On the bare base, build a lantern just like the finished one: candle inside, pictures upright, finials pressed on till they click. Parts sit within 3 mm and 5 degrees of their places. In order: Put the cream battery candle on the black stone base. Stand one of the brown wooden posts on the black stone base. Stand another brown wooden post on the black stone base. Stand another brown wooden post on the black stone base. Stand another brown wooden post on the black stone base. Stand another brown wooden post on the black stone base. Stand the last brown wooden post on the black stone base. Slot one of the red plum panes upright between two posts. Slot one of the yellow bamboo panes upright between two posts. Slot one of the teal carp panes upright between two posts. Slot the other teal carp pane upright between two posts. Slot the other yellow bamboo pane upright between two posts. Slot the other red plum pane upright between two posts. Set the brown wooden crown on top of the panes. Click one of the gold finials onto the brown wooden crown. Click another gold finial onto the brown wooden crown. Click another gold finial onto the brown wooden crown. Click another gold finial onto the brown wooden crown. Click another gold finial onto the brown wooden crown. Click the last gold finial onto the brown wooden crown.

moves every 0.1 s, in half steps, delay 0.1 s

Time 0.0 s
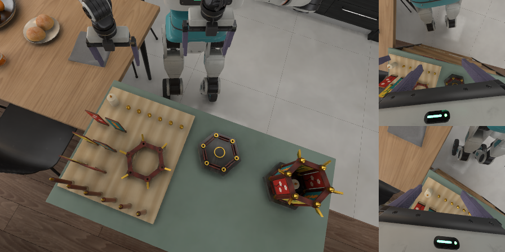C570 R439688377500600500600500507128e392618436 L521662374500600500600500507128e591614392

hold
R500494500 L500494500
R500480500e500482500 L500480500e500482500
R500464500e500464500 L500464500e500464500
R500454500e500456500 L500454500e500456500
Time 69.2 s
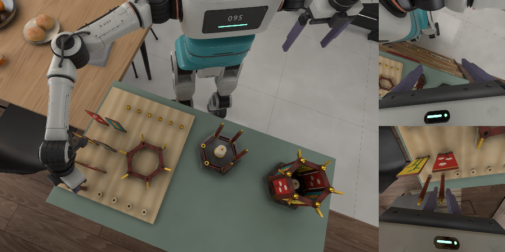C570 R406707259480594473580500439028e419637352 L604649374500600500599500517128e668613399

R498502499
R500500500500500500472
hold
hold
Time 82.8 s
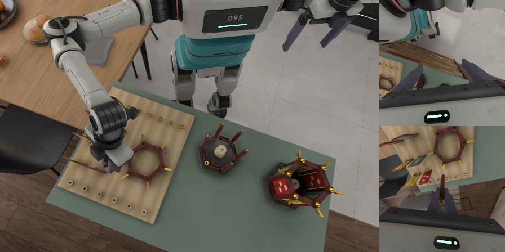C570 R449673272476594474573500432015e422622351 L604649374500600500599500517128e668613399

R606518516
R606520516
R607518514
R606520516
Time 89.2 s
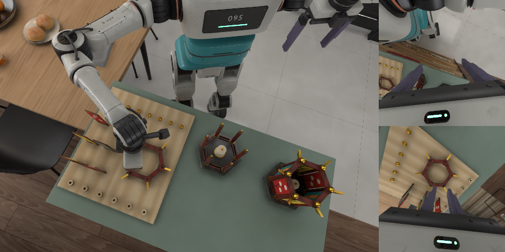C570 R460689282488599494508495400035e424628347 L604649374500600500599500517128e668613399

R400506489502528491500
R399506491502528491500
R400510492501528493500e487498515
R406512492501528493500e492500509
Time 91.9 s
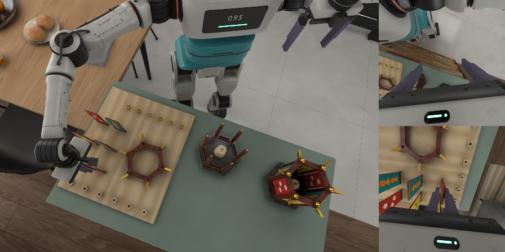C570 R419708278500600500466500406017e418636353 L604649374500600500599500517128e668613399

hold
hold
hold
R500486500
R500470500500502500500
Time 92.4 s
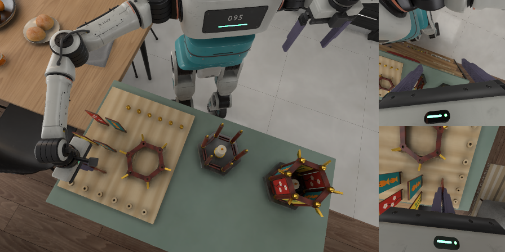C570 R419708278500600500466500406004e418636353 L604649374500600500599500517128e668613399

R502450501500504500500
R506430502500508500500
R519414503500514500500
R536406505500518500500
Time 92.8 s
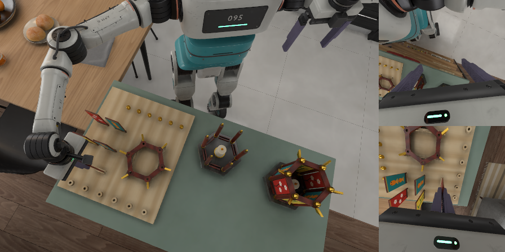C570 R420697278500600500463500407004e418633353 L604649374500600500599500517128e668613399

R559414509502518501500
R576428514503518500500e511468494
R589446514501518498500
R599458515501518498500
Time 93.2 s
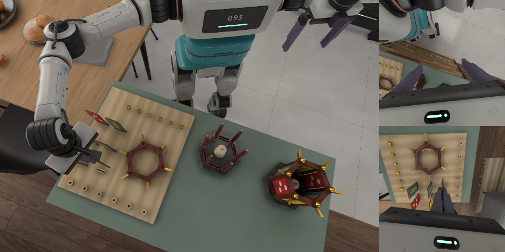C570 R434677280499600500449499414004e419627352 L604649374500600500599500517128e668613399

R602470518501518498500
R606478516501518498500
R606480516501518498500
R606480516500520500500
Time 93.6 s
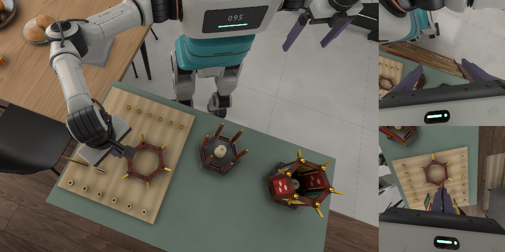C570 R457671284500600500438500422004e423623349 L604649374500600500599500517128e668613399

R606480516500520500500e535478475
R605482517501518498500
R605482517500518497500
R606482516498518499500
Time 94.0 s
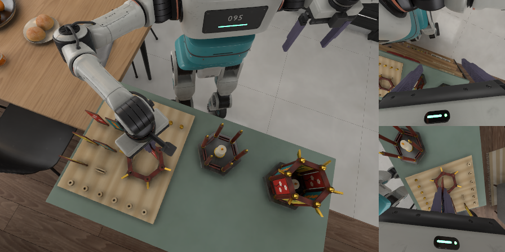C570 R480666288499600500427500432004e431619343 L604649374500600500599500517128e668613399

R607480517500518500500
R606480516501518498500
R605482517501520498500
R605482517498520499500e569472479
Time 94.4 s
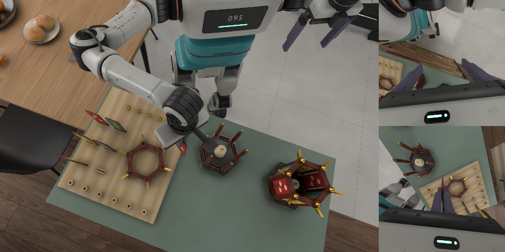C570 R504662291500600500418500443004e444615336 L604649374500600500599500517128e668613399

R606480516498518499500
R606480516500518500500
R606482516500518500500
R606486516498518499500
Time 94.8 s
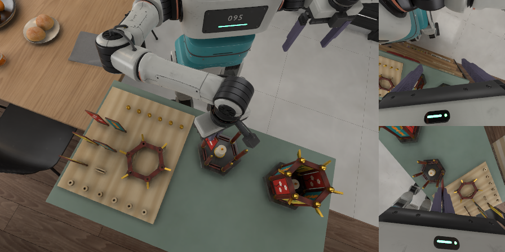C570 R525658295499600500411499454004e462609331 L604649374500600500599500517128e668613399

R606494519500518497500
R605504517498518499500
R594528514498518499500
R581550510498518499500
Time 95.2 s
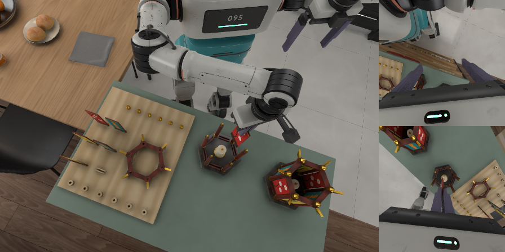C570 R548657299499600500406500467004e483607330 L604649374500600500599500517128e668613399

R557572508498516499500
R534586506500516500500
R513582501501512498500
R500570500500506497500
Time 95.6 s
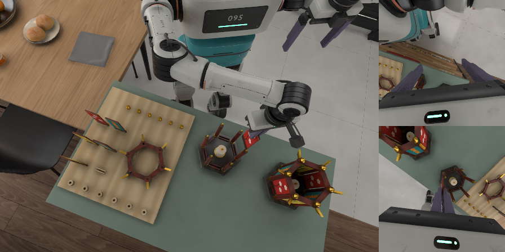C570 R562672301499600500402499480004e493613329 L604649374500600500599500517128e668613399

R493566499498502499500
R491568498
R491566498
R491562498
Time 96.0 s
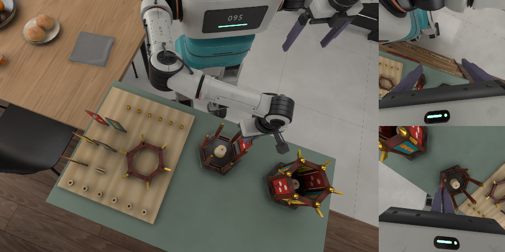C570 R561689301500600500402500482004e490620327 L604649374500600500599500517128e668613399

R493546499
R497526500
R497510500
hold
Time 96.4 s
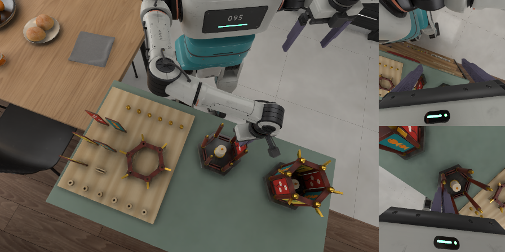C570 R559698301500600500402500482004e489625326 L604649374500600500599500517128e668613399

hold
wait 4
R500504503
R500508503
R500510503e502494501
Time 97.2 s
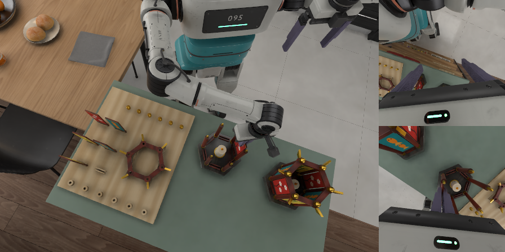C570 R559698301500600500402500482004e489625326 L604649374500600500599500517128e668613399

R499510502e503498500
R500510500
R500514500
R500514500
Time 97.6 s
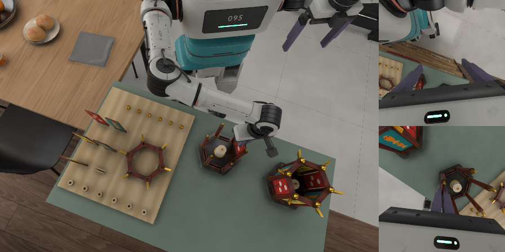C570 R559701301500600500402500482004e489626326 L604649374500600500599500517128e668613399

R500514500
hold
R500504500
hold
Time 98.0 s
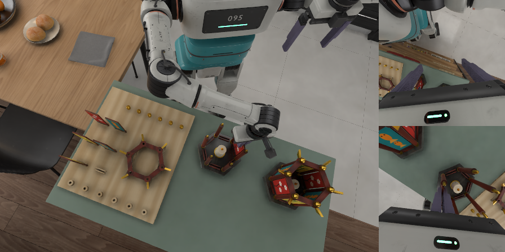C570 R559703301500600500402500482004e489627325 L604649374500600500599500517128e668613399

hold
R500502500500500500510
R500502500500500500505
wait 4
R500498500
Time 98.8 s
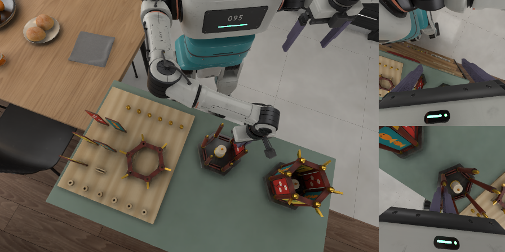C570 R559704301500600500402500482008e489627325 L604649374500600500599500517128e668613399

hold
hold
hold
R500500500
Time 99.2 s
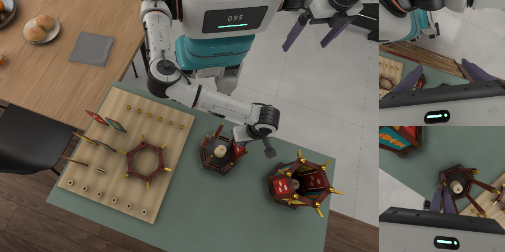C570 R559703301500600500402500482008e489627325 L604649374500600500599500517128e668613399

R500496500
R500484500
R500474500
R500468500
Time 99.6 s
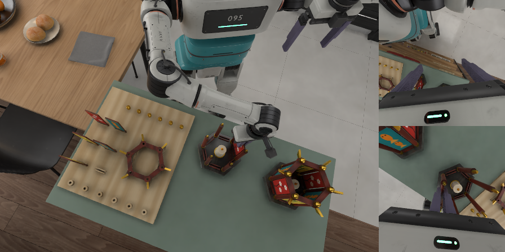C570 R559702301500600500402500482008e489626325 L604649374500600500599500517128e668613399

R500468500
R500474500
R500480500
R500482500
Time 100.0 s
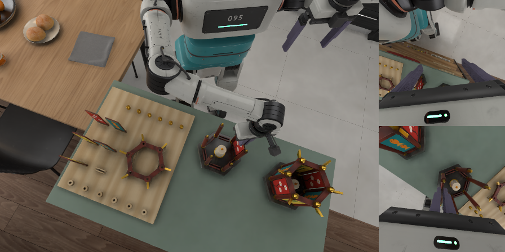C570 R559695301500600500402500482008e488623326 L604649374500600500599500517128e668613399

R500480500
R500468500
R496454502500496500505
R482448503500492500500
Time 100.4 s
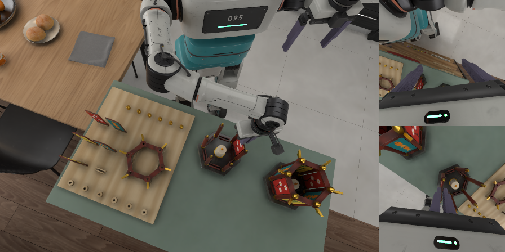C570 R559690301500600500402500482008e488621326 L604649374500600500599500517128e668613399

R459452501500488500504
R431468503502484501500
R409486503502482501500
R398500504500480500500
